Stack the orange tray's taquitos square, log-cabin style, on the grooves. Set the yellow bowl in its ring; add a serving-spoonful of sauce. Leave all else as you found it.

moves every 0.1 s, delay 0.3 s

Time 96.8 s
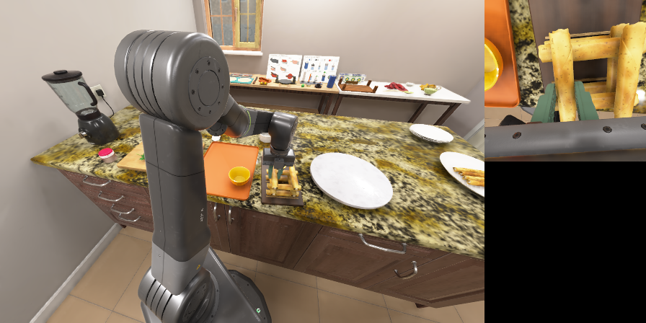C542 R534623361500600500600500493025e481515302 E458542

R498500500
hold
hold
hold
R499500500500500500507
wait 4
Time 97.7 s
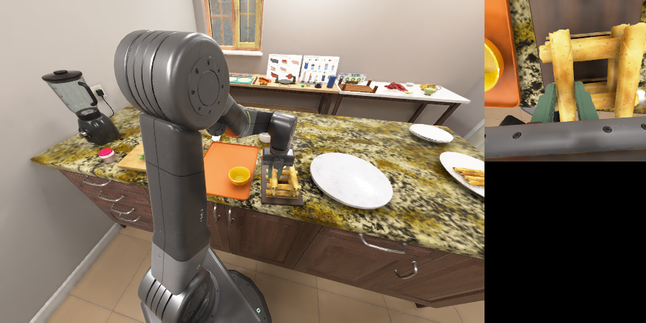C542 R533623361500600500600500493032e481515302 E458542

hold
R499491499500500500540
R497483500500500500540
R486479503500500500540
R474481508500500500539
R462489512
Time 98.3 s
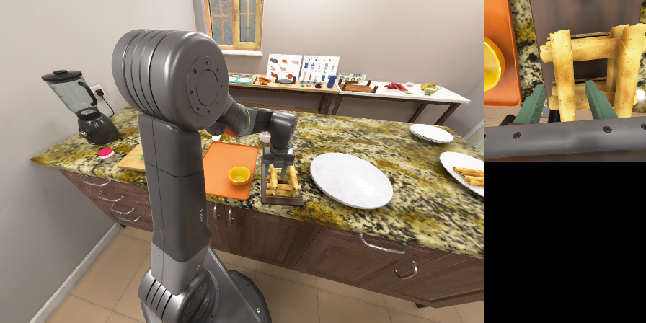C542 R533620361500600500600500493072e480515300 E458542

R455499514
R451504515
R452505515
R456511513
R462517511
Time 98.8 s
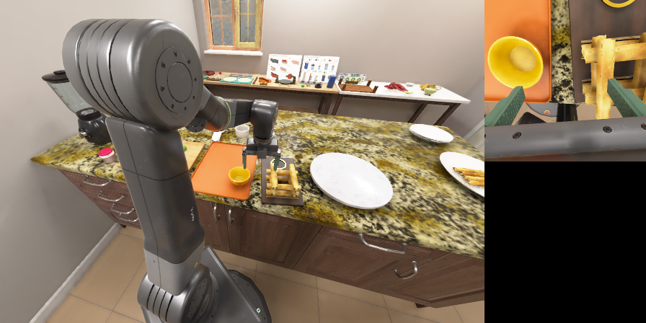C542 R514616367500600500600500493110e472513297 E458542

R476520507
R490518503
R498511500
hold
hold
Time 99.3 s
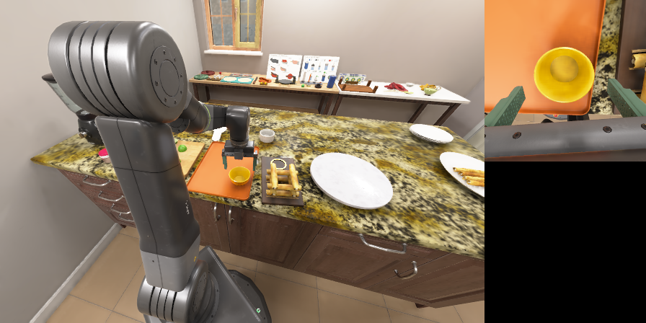C542 R498624372500600500600500493110e469514301 E458542

hold
R499505499
R499511499
R500516499
R500518499
R499517499
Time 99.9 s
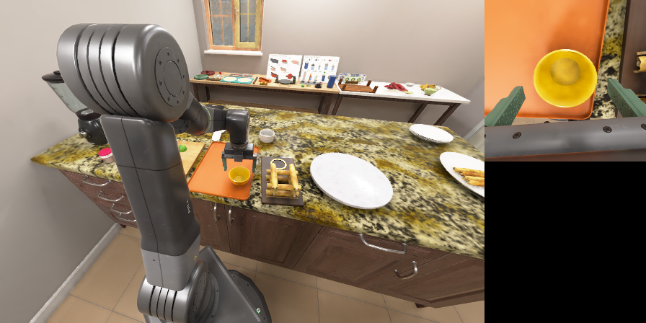C542 R498627372500600500600500493110e469514303 E458542

R499513499
R499506499
hold
hold
R500500499
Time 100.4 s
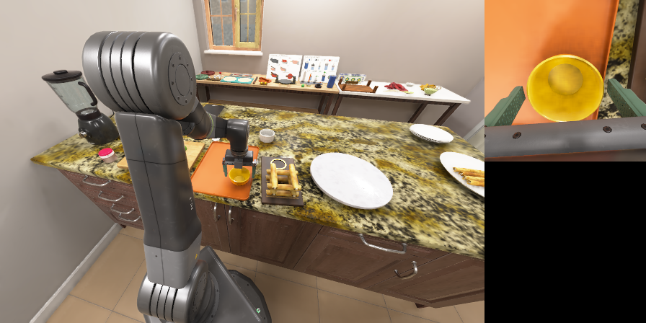C542 R498635372500600500600500493110e470516308 E458542

R500500499500500500482
hold
hold
hold
hold
hold
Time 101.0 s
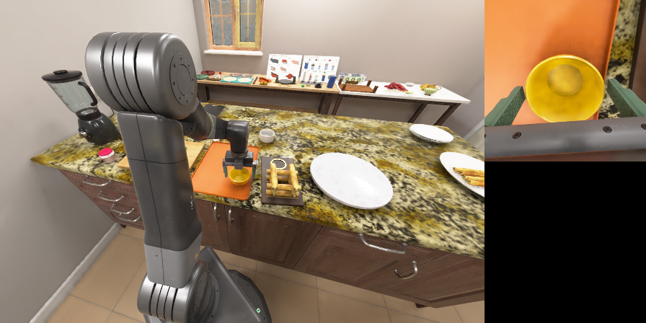C542 R498635372500600500600500493095e470516308 E458542

R499499499500500500496
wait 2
R500490500
R501481501
R505474510
R510473523
R516482535
R521492542
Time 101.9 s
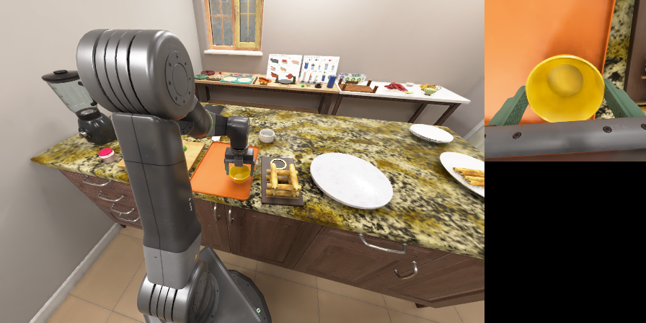C542 R499628374500600500600500493095e470515306 E458542

R527498543
R532498538
R540498527501500499500
R546498517
R550499505
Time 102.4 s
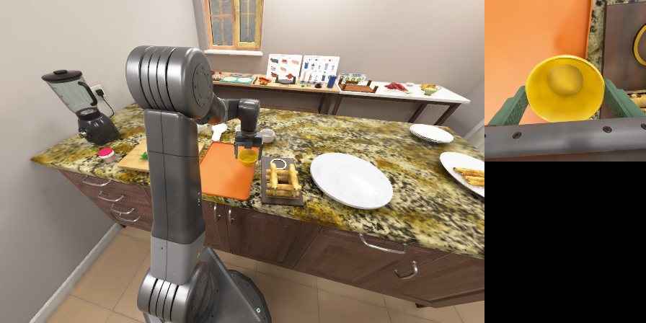C543 R511624395499600499600501493095e476523320 E458542

R551500497
R550500493
R545502493
R531508494
R515513496
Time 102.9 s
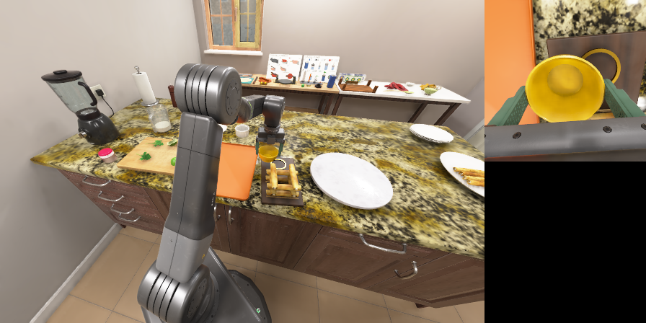C542 R537624398500600500600500493095e488529328 E458542

R504509499
R500503499
R499499499
hold
R499499500
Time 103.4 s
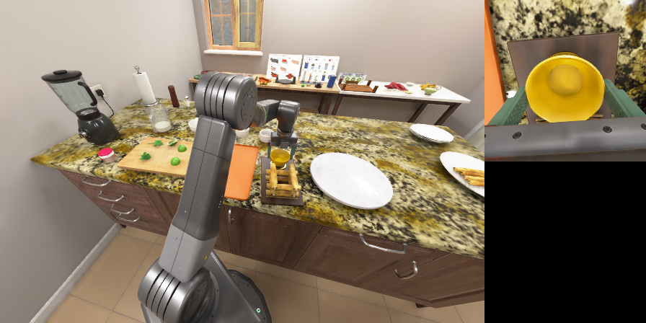C543 R546628397500600500600500493095e493532330 E458542

R499503500
R499507499
R499509499
R500508499
R500505499
hold
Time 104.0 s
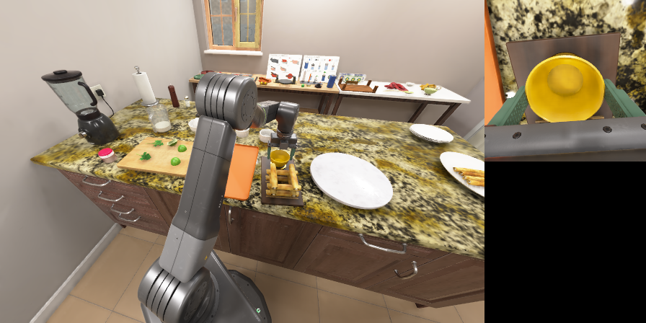C542 R546630397500600500600500493095e494533330 E458542

R499499499
hold
R499499500500500500515
hold
hold
hold
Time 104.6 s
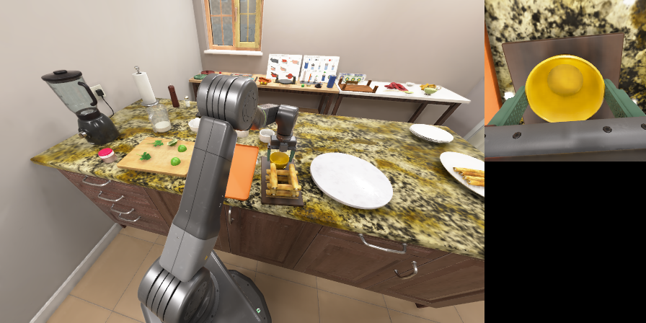C542 R546632397500600500600500493095e494534331 E458542

hold
hold
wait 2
R499490499
R499479499
R499464499
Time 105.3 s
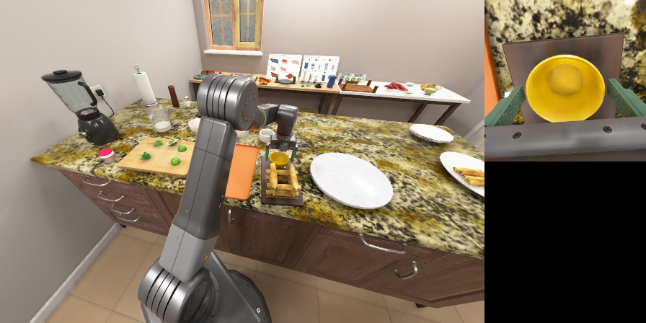C542 R546632397500600500600500493110e494534331 E458542

R497455498
R487451497
R476455495501501500500
R463466493501502500500
R454478492501502500500
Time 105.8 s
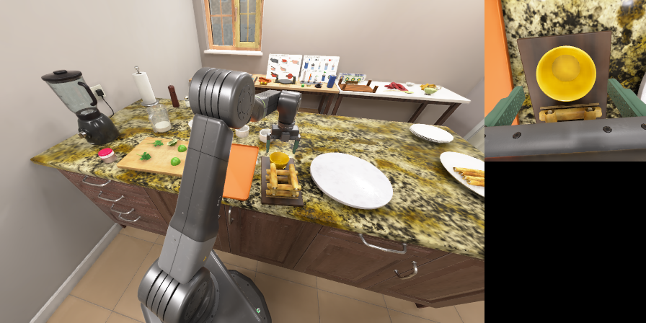C542 R544614397500600500600500493110e490528325 E458542

R449487492501502500500
R448490491502502500500
R447491490
R447491490501502500500
R448492491501502500500
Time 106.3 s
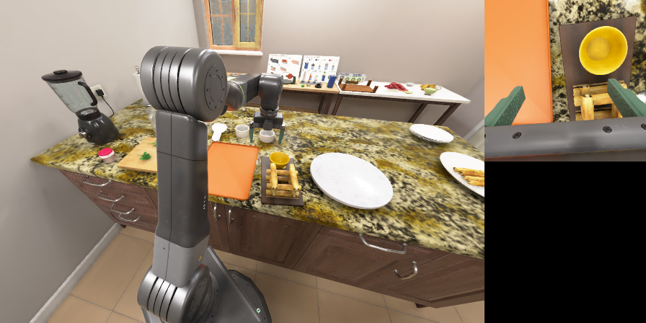C542 R521602393501600503599500489110e477519313 E458542

R448492491502502500500
R447492491502502500500
R447491490501502501500
R448492490501502501500
R448492491502502500500
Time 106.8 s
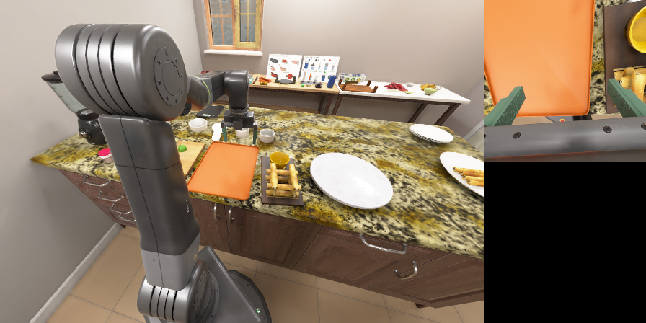C542 R493598388502600506599499486110e466513300 E458542

R447492491
R447491490501502500500
R448492490501502501500
R448492491502502501500
R449492491
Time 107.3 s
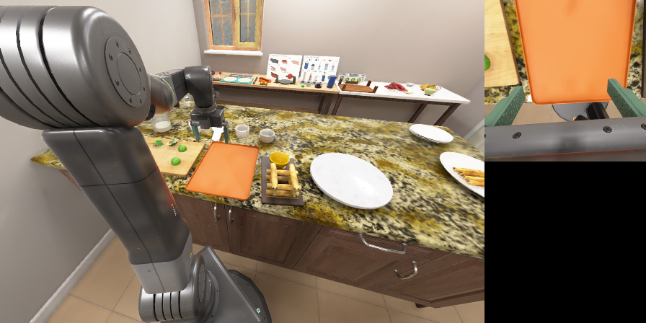C542 R465594383502600508598499482110e460511290 E458542

R452492491501502500500
R462494493
R473496495501501501500
R486498497
hold
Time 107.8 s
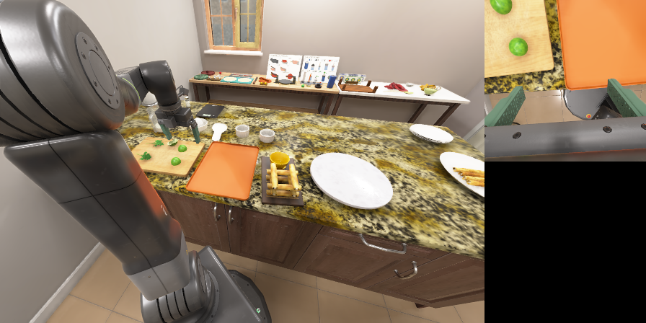C542 R440590379503599510598499479110e457510285 E458542

R500499500500500500500
hold
hold
R500500499 B498499500
B496497500
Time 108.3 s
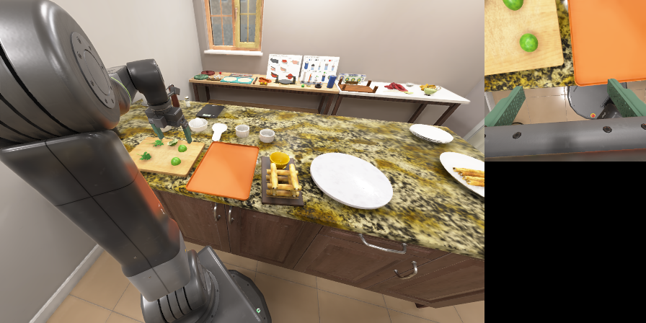C542 R437590378502599511598500478110e457510285 E458542

B493495500
B490493500
B486491500
B483489500
B480487500
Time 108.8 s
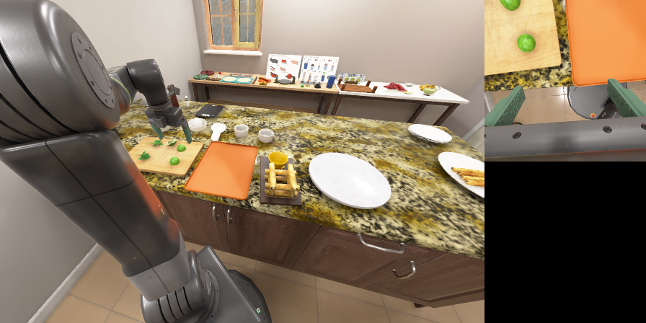C542 R437590378502599511598500478110e457510285 E458542

B478485500
B475483501
B472482501
B469480500
B466478500
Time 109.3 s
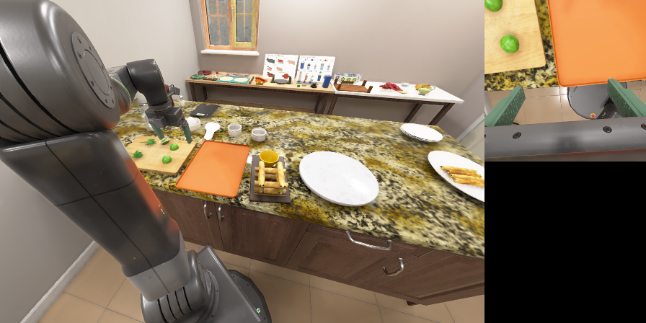C542 R437590378502599511598500478110e457510285 E458542

B464476500
B461474500
B459473500
B456472501
B454470501
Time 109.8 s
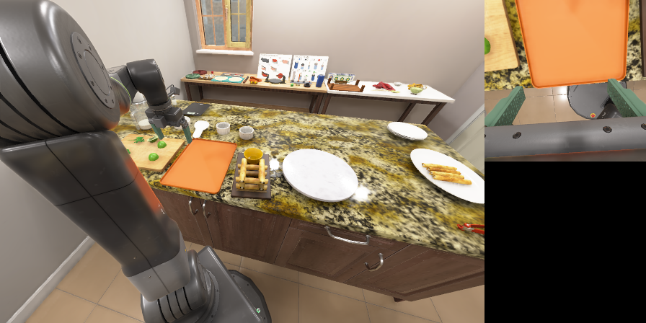C542 R437590378502599511598500478110e457510285 E458542

B452468501
B450467500
B448466500
B446465500
B445463501
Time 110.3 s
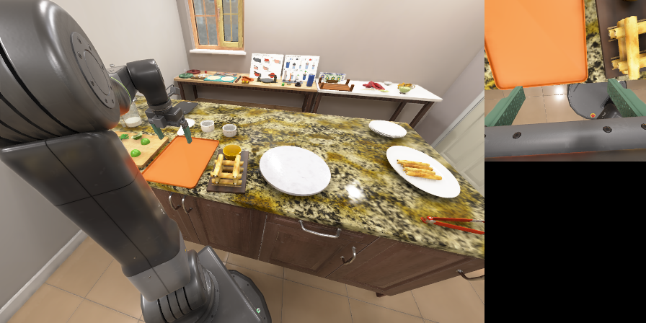C542 R437590378502599511598500478110e457510285 E458542

B443462501
B442461501
B440461500
B439460500
B438459501
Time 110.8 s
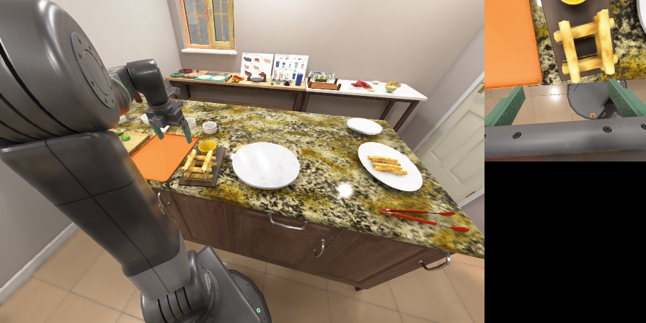C542 R437590378502599511598500478110e457510285 E458542

B437458501
B436458501
B436458500
B435457500
B435457501
